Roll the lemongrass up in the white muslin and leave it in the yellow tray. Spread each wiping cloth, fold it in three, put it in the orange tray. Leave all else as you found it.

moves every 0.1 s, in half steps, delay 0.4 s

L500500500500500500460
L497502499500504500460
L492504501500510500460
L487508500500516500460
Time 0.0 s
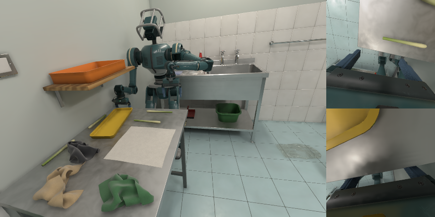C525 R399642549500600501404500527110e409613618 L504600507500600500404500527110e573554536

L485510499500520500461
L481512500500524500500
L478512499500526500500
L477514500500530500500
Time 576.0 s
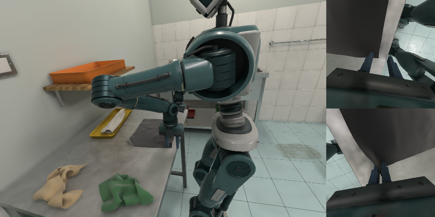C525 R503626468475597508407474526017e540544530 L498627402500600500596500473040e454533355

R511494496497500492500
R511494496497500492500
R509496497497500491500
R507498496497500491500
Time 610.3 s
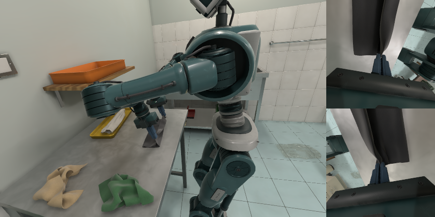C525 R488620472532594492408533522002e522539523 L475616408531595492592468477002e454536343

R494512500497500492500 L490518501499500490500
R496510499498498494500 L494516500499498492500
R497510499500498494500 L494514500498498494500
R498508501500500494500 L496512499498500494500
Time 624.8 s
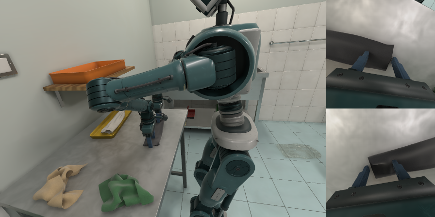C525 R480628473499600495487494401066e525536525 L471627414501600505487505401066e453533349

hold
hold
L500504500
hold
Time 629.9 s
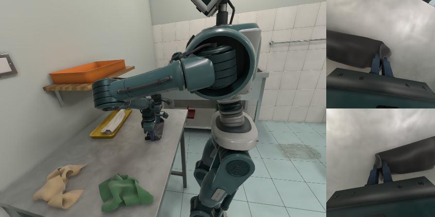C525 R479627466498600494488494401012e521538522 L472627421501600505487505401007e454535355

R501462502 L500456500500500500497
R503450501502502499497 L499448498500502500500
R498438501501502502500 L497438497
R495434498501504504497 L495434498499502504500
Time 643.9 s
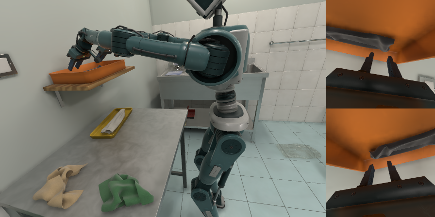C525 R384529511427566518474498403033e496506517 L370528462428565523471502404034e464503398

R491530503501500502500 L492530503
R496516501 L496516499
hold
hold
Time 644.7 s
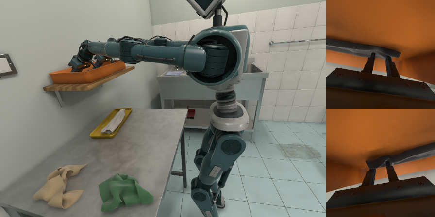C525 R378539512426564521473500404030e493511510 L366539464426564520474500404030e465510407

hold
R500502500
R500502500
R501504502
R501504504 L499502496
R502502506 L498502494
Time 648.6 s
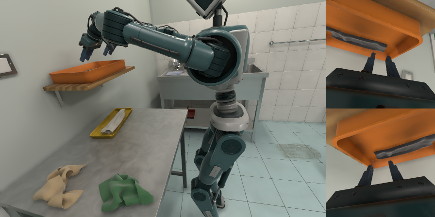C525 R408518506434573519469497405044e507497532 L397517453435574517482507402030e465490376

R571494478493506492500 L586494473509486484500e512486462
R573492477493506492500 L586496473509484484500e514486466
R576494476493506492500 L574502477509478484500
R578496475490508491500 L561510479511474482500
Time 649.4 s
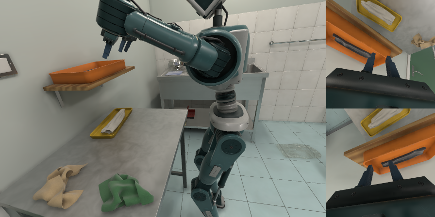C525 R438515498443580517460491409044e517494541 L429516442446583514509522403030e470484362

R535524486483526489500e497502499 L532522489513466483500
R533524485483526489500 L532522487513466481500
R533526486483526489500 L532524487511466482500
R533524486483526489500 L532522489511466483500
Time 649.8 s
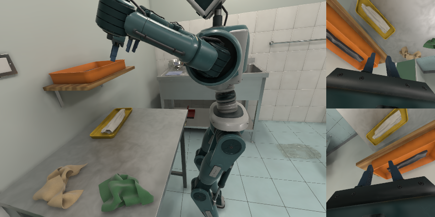C525 R448518494451586516447486417044e519493542 L436520440454588509536528411030e470485361

R533524486485526488500 L533522491511466483500e501500491
R529522486486524490500 L531520492511468483500
R518514492492516494500 L519512494507480489500
hold
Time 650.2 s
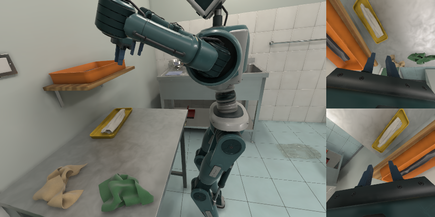C525 R455523492461591514430481431044e519494543 L443525438463593506560529426030e469486360

hold
R500500500
R504502499497502499500 L502502499500498500500
R514510493492510496500 L511510496504486494500
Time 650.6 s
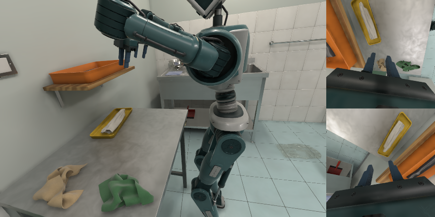C525 R459526490467594513422480441044e518495543 L447528436470595506573528437030e469486358

R526518489487520492500 L521522493509472489500
R527526487486526490500 L519534494511466488500
R523532488487528492500 L508544497509464489500
R511544490489528493500 L498552501506462492500
R502554493490530495500 L494554502504462494500e494512506
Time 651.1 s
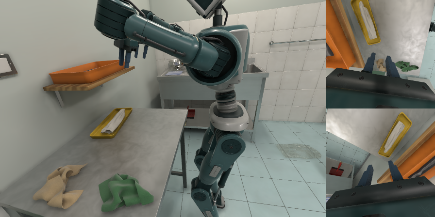C525 R461527489470595511419480446044e518496544 L449529436472596506578527443030e469487357

R496558495492530496500 L494556502506462494500
R494560496492532496500e491520499 L494556502506460494500
R494560494492532496500e491518499 L494556502506460494500
R494560496492530496500 L494556502504462494500
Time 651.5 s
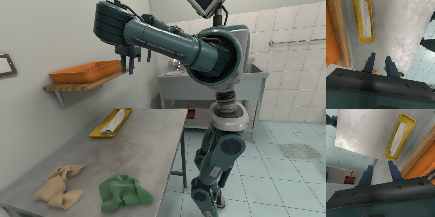C525 R465535487477597508408481466044e517500544 L450539435477597505592524468030e468491358

R494560496493530498500 L494556500504462494500
R494560496493532498500 L494556502506462494500
R494560494494532496500 L494556502506462494500
R492560494494530496500 L494556502506462494500
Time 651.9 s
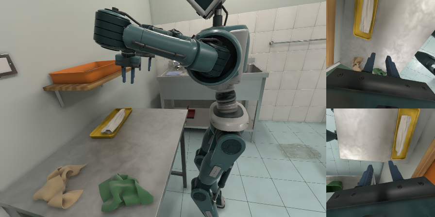C525 R464548485481598507402482489044e516505544 L449551436480598503598520498030e465495359

R492558496493530498500 L494554500505462496500e494520506
R495556498493528498500 L494552502505464496500e494518508
R496552495493526498500 L496546501504468494500
R494548496495524498500 L496544501504470494500
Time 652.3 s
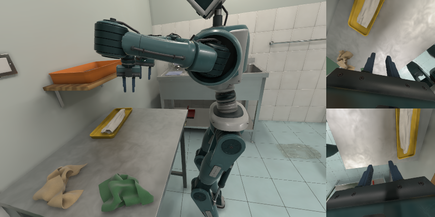C525 R463561484485599507402484513044e513511543 L448563436484599502595515526030e463501361

R494544496495524498500 L494542502505472496500
R497542497495522498500e494512494 L496540501505474496500
R497538497495520498500e494514496 L496534501503476497500
R497532497496518499500e495516498 L496530501503478497500
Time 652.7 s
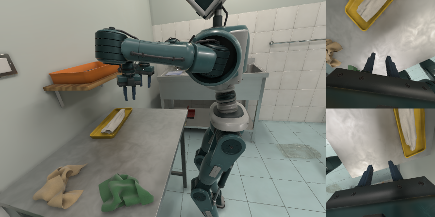C525 R462573483488599505407487534044e512518542 L447574436488599501586510550030e462505362

R497530497496514499500 L496528501503480497500
R497528499497514499500 L498526501503482497500
R497522497497512499500 L498520501502486499500
R499518498497510499500 L500518500502490499500
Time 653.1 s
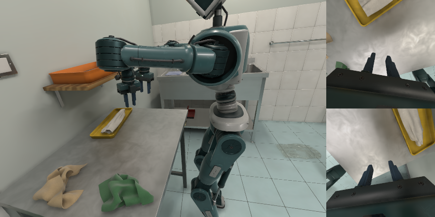C525 R461581482491600503413490549044e511521542 L446582437490599502575507566030e461509363

R500510500 L498510501502494499500
L498502501
hold
hold
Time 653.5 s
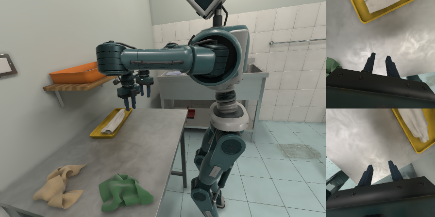C525 R461587482492600502418492557044e510524541 L446587437491600502566504575030e460513363

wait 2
B500502501
B501506503
R499500498 B501510504
B501513506
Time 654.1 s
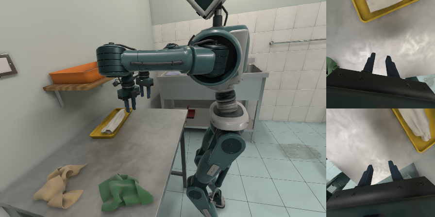C525 R461588482492600502419492558044e510524541 L445588437491600503565503576030e460513363

B502517508
B502521509
B503524511
B503527512
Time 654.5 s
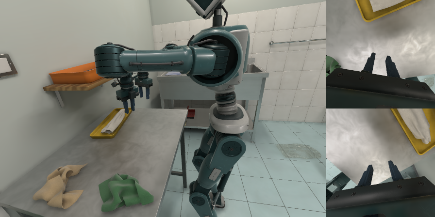C525 R459588477492600502418492557044e508524537 L444588432491600503564503577030e460513359

B503530514
B503532514
B503534515
B504536516
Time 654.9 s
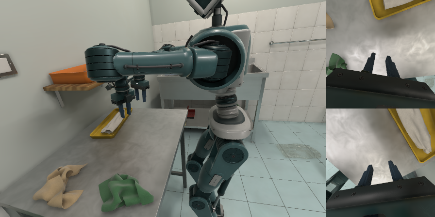C525 R454588465492600501416492554044e500524526 L440588419491600503561503579030e458513346

B504537517
B504538518
B504539518
B504539518
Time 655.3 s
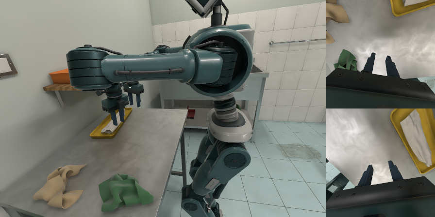C525 R447588446492600501414492551044e491524509 L436588400491600502558503582030e457513328

B503539518
B503538517
B504537517
B504536516
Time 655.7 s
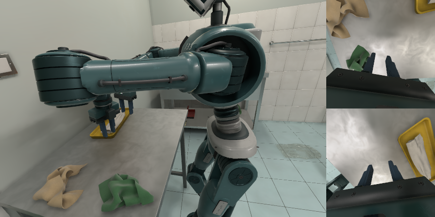C525 R440588424492600501411492546044e481524489 L431588377491600502553503585030e457513306

B503534516
B503532514
B503529513
B503527512
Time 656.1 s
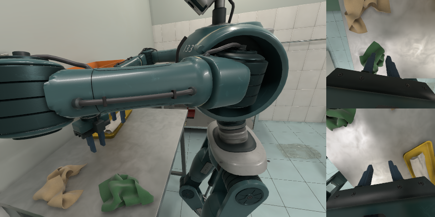C525 R435588402492600500409492541044e472524470 L429588355491600501549503587030e458513286

B503523511
B502520509
B502517508
B501513506
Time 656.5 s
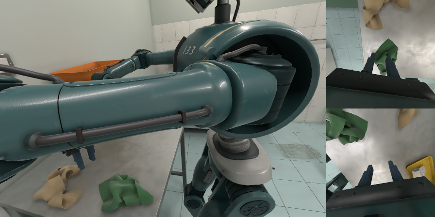C525 R432588385492600500408492538044e466524454 L427588338491600501545503589030e459513270

B501509504
B500505502
hold
hold
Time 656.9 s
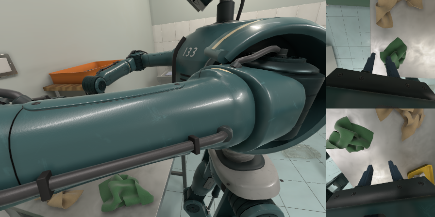C525 R430588375492600500407492535044e463524445 L427588328491600501543503590030e460513260

hold
hold
hold
R486514503497500499500 L488510508499494498500
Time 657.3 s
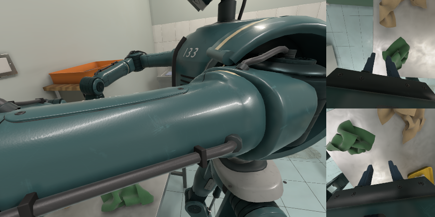C525 R430588373492600500407492535044e462524443 L427588326491600501543503590030e460513259

R470530504494500500500 L472522518501490497500
R451548506489500499500 L457534529501484496500
R443556507487500498500 L450538534500480494500
R439560508487500498500 L447542537500478494500
R437560507487500500500 L447542537501478496500
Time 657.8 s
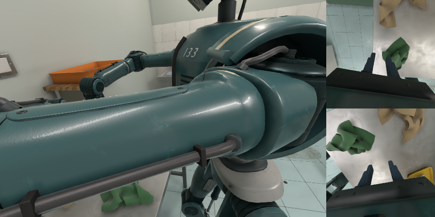C525 R428590374492600498407493535044e463526443 L425589327492600500540503591030e459515262

R435556507488500502500 L447544535501478496500
R431552509490500501500 L447546535501480496500
R427544508 L453552531501482496500
R425536509 L462556526501482497500
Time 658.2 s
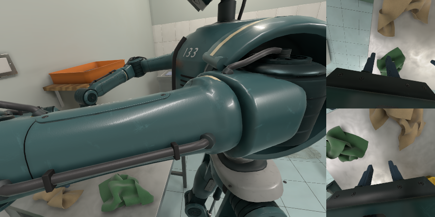C525 R416602375494599490407498536044e462534441 L414597334496600500527501596030e454522275

R439526506e483510444 L472550518500486500500
R455518505 L480540511501490502500
R475508502 L491522505
hold
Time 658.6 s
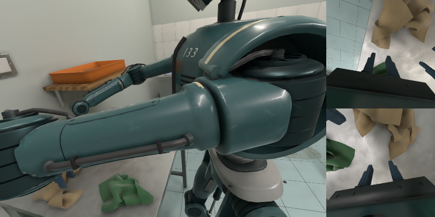C525 R401612377494599484407500536044e460541431 L404608341501600500512500599030e453532290

hold
hold
hold
hold
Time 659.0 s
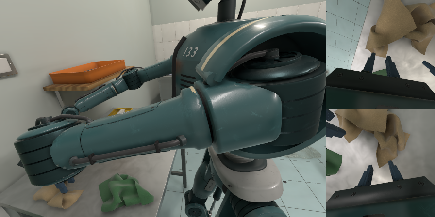C525 R393616377494599484407500536044e458542425 L401615343500600500506500600030e454536295

R499500503 L498500501
R497500503 L499500503
hold
hold
L500500500
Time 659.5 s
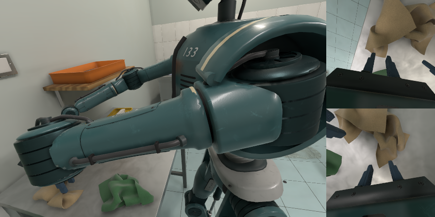C525 R393616377494599484407500536044e458541425 L400615343500600500506500600030e454536295

hold
R502504499 L500506500
R506512498502498499500 L501516497500498500500
R508522499503496497500 L505524496500494500500
R510530499503496497500 L506532494500492500500e499510504
R508532499504498499500 L504534494500494500500
